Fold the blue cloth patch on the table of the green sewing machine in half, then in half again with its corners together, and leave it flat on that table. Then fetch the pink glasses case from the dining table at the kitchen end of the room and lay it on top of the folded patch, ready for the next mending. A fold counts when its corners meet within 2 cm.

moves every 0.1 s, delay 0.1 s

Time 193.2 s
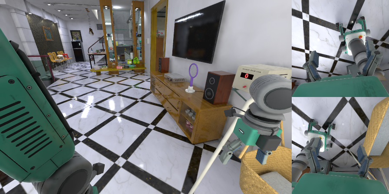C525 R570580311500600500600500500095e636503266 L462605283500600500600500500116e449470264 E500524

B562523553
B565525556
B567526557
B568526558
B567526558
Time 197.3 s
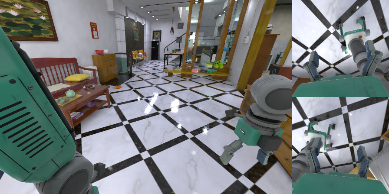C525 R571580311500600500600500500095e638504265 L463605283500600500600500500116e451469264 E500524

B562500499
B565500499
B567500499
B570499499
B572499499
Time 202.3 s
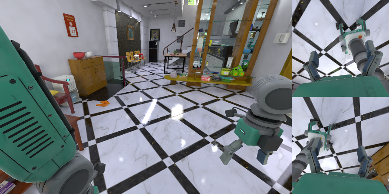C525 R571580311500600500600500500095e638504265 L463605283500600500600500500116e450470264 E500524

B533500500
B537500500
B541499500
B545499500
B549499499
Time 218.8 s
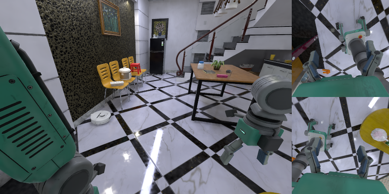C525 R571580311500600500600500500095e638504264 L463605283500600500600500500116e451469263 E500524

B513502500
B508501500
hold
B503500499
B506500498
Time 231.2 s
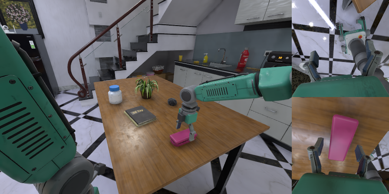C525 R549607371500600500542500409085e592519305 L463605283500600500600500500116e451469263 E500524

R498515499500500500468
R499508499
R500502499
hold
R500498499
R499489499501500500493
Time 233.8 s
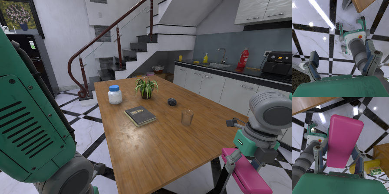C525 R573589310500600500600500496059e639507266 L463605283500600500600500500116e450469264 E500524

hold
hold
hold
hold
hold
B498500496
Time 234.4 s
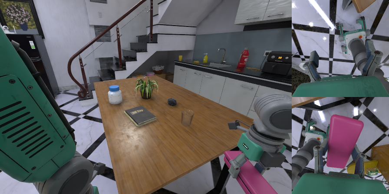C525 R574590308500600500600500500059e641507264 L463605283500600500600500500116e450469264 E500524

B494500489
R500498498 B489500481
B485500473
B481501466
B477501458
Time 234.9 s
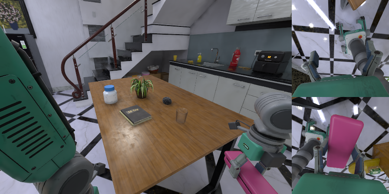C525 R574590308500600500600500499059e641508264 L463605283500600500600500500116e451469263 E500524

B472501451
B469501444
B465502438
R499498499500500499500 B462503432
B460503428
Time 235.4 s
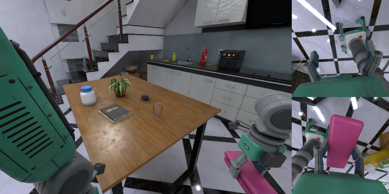C525 R574590308499600500600501499059e641508263 L463605283500600500600500500116e450469263 E500524

B458503424
B456503420
B454503417
B453504415
B452504414
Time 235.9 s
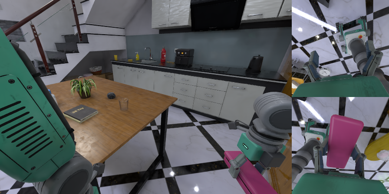C525 R574590308500600500600500499059e640507264 L462605283500600500600500500116e450469263 E500524

B451504412
B452504413
R498498499 B453504414
B453504416
B455503419
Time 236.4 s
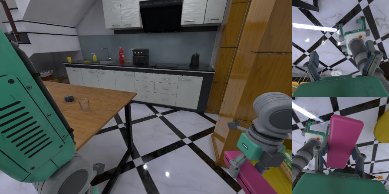C525 R573590308500600500600500499059e639507264 L462605283500600500600500500116e449469264 E500524

B456503421
B459503425
B461503430
B464502435
B468502441
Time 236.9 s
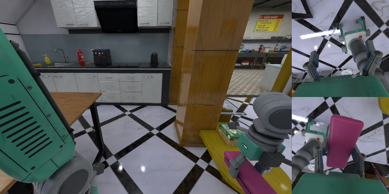C525 R573590308500600500600500499059e639507265 L462605283500600500600500500116e449470264 E500524

B471501448
B475501454
B479501461
B483501469
B487500477
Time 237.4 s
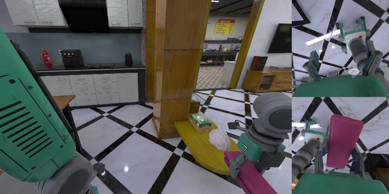C524 R574590308500600500600500499059e640507265 L462605283500600500600500500116e450470264 E500524

B491500485
B496500493
B499500495
B501500490
B501500481
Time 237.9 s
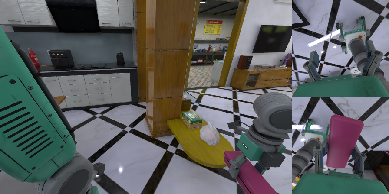C525 R574590308500600500600500499059e640507265 L463605283500600500600500500116e450470264 E500524

B500500471
B500500463
B500500455
B500500447
B500500439
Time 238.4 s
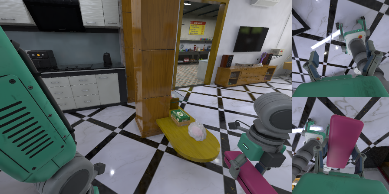C525 R574590308500600500600500499059e641507264 L463605283500600500600500500116e451469264 E500524

B500500433
B500500428
B500500423
B500500420
B500500417
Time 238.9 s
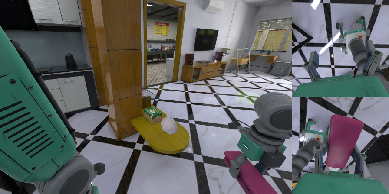C525 R574590308500600500600500499059e641507264 L463605283500600500600500500116e451469263 E500524

B500500415
B500500414
B500500414
B500500416
B500500419
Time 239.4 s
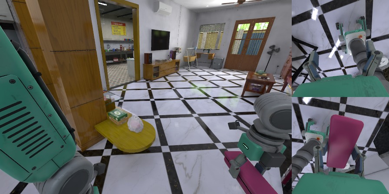C525 R574590308500600500600500499059e640507264 L463605283500600500600500500116e450469263 E500524

B500500421
B500500425
B500500430
B500500436
B500500443
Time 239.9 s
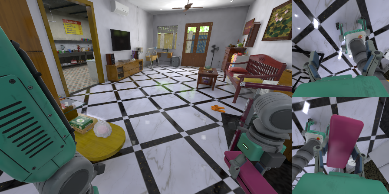C525 R574590308500600500600500499059e640507264 L463605283500600500600500500116e450469264 E500524

B500500451
B500500459
B500500466
B500500475
B500500484
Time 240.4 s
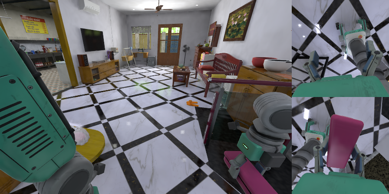C525 R574590308500600500600500499059e640507264 L463605283500600500600500500116e450469264 E500524

hold
hold
hold
B501500500
B503500499
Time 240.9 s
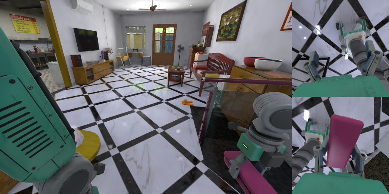C525 R574590308500600500600500499059e640507264 L463605283500600500600500500116e450469264 E500524

B507500500
B512500500
B516500500
B520500500
B523500500
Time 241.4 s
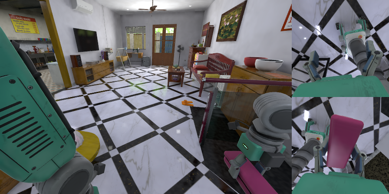C525 R574590308500600500600500499059e640507264 L463605283500600500600500500116e450470264 E500524

B527500500
B531500500
B535500500
B538500499
B541501499
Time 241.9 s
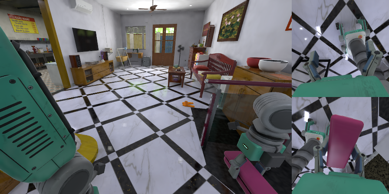C525 R574590308500600500600500499059e640507264 L463605283500600500600500500116e450470264 E500524

B545501500
B549500500
B552500500
B555500500
B558500500
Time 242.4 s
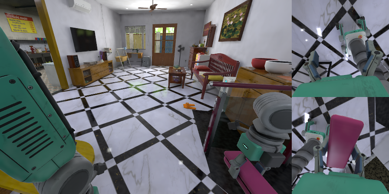C525 R574590308500600500600500499059e640507264 L463605283500600500600500500116e451470264 E500524

B560500500
B562500500
B565500499
B568501499
B570501500
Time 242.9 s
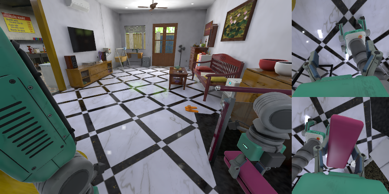C525 R574590308500600500600500499059e640507264 L463605283500600500600500500116e451470264 E500524

B571500500
B573500500
B574500499
B575500499
B577500500
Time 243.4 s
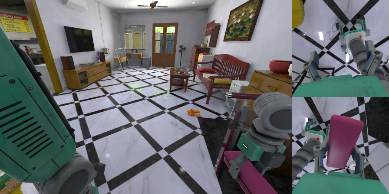C525 R574590308500600500600500499059e640507264 L463605283500600500600500500116e450469264 E500524

B579501500
B579501500
B578501500
B579500500
B579500499
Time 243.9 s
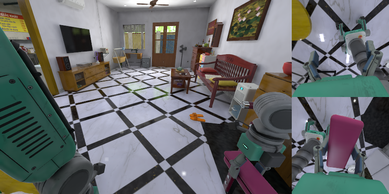C525 R574590308500600500600500499059e640507264 L463605283500600500600500500116e450469263 E500524

B580500499
B579500500
B578500500
B578500500
B577501499
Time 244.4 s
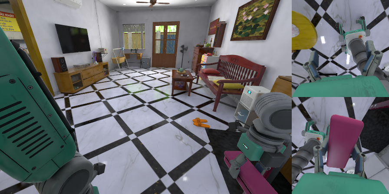C525 R574590308500600500600500499059e640507264 L463605283500600500600500500116e450469263 E500524

B576501499
B575501500
B573500500
B571500500
B570500500
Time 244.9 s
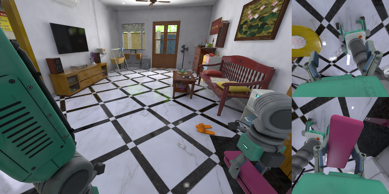C525 R574590308500600500600500499059e640507264 L463605283500600500600500500116e451469263 E500524

B568500500
B565500499
B562500499
B560500500
B558500500
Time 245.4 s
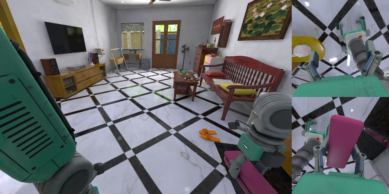C525 R574590308500600500600500499059e640507264 L463605283500600500600500500116e450469263 E500524

B555501500
B552501500
B548500500
B545500499
B542500499
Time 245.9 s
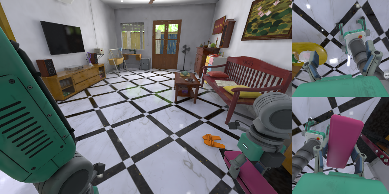C525 R574590308500600500600500499059e640507264 L463605283500600500600500500116e451469263 E500524

B539500500
B535500500
B531500500
B528500500
B524500500
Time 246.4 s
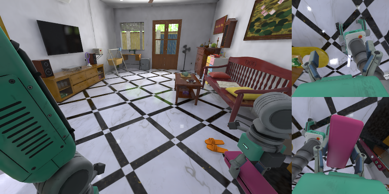C525 R574590308500600500600500499059e640507264 L463605283500600500600500500116e450469263 E500524

B520500500
B515500500
B512500500
B508500500
hold
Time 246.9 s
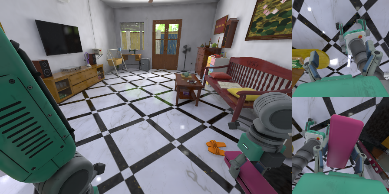C525 R574590308500600500600500499059e640507264 L463605283500600500600500500116e450469263 E500524

B502500500
B504500500
B509500500
B514500500
B518500500
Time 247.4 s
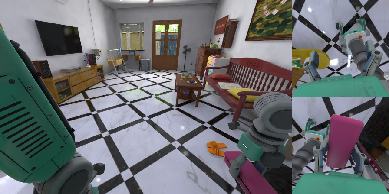C524 R574590308500600500600500499059e640507265 L463605283500600500600500500116e450470264 E500524

B522500500
B527500500
B531500500
B535500500
B538500500
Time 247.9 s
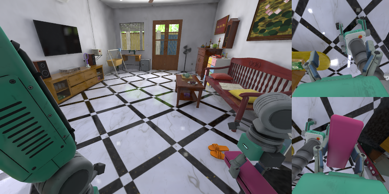C525 R574590308500600500600500499059e640507265 L463605283500600500600500500116e450470264 E500524

B542500500
B546500500
B550500500
B554500501
B557500501
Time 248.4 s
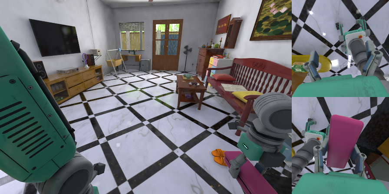C525 R574590308500600500600500499059e640507265 L463605283500600500600500500116e450470264 E500524

B559500500
B562500500
B565500500
B568500500
B569500500
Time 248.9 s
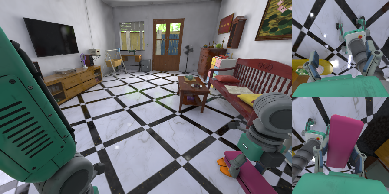C525 R574590308500600500600500499059e640507265 L463605283500600500600500500116e450470264 E500524

B571501501
B573501501
B575500500
B577499500
B577500500
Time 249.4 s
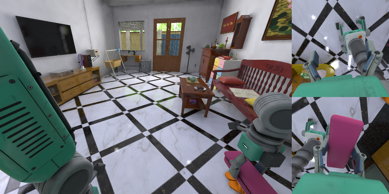C525 R574590308500600500600500499059e640507264 L463605283500600500600500500116e451469264 E500524

B579500500
B579500500
B579500501
B579500501
B579500500
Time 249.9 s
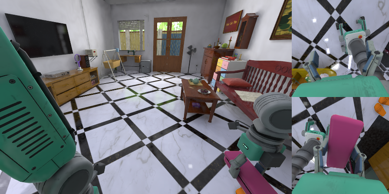C525 R574590308500600500600500499059e640507264 L463605283500600500600500500116e450469263 E500524

B579500500
B578500500
B577500500
B575500500
B574500501
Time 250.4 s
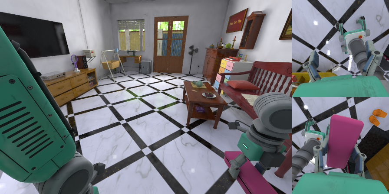C525 R574590308500600500600500499059e640507264 L463605283500600500600500500116e450469263 E500524

B572500501
B571500500
B570500500
B567500500
B564500500
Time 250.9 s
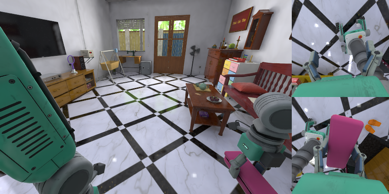C525 R574590308500600500600500499059e640507264 L463605283500600500600500500116e450469263 E500524

B561500500
B558500501
B555500501
B552500500
B549500500
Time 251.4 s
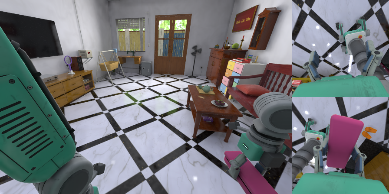C525 R574590308500600500600500499059e640507264 L463605283500600500600500500116e450469263 E500524

B545500500
B541500500
B537500500
B534500500
B530500500
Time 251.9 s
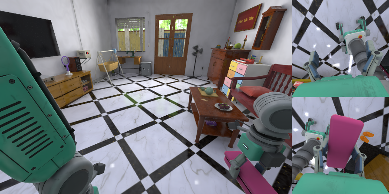C525 R574590308500600500600500499059e640507264 L463605283500600500600500500116e450469263 E500524

B525500500
B521500500
B516500500
B512500500
B508500500
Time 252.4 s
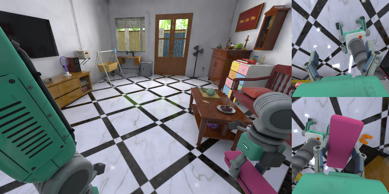C525 R574590308500600500600500499059e640507264 L463605283500600500600500500116e450469263 E500524

hold
B502500500
B505500500
B510500500
B515500500
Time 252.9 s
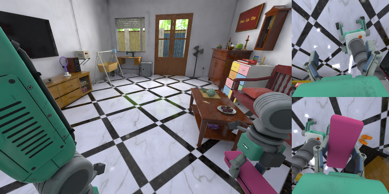C524 R574589308500600500600500499059e640507265 L463605283500600500600500500116e450470264 E500524

B519500500
B523500500
B528500501
B532500501
B536500500
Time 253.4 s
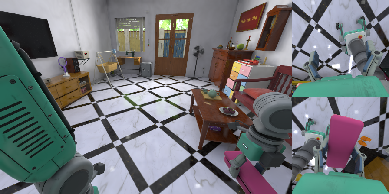C525 R574590308500600500600500499059e640507265 L463605283500600500600500500116e450470264 E500524

B540500500
B544500500
B547500500
B551500500
B554500500
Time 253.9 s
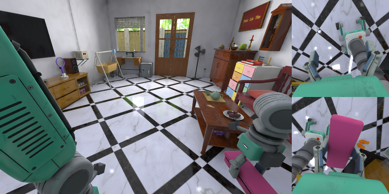C525 R574590308500600500600500499059e640507264 L463605283500600500600500500116e450470264 E500524

B558500500
B561500500
B563500500
B565500500
B568500501
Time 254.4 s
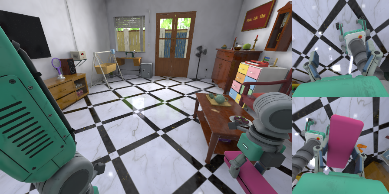C525 R574590308500600500600500499059e640507264 L463605283500600500600500500116e450469263 E500524

B571500501
B573500500
B574500500
B575501500
B577501500
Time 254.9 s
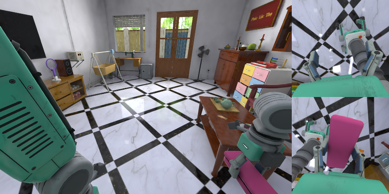C525 R574590308500600500600500499059e640507264 L463605283500600500600500500116e450469263 E500524

B578500500
B579500501
B579500501
B578500500
B579500500
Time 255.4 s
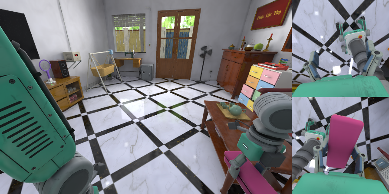C525 R574590308500600500600500499059e640507264 L463605283500600500600500500116e450469263 E500524

B578500500
B578500500
B577500500
B577500501
B575500501
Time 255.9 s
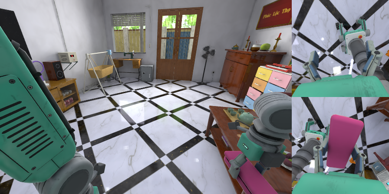C525 R574590308500600500600500499059e640507264 L463605283500600500600500500116e450469263 E500524

B573500500
B571500500
B569500500
B567500500
B565500500
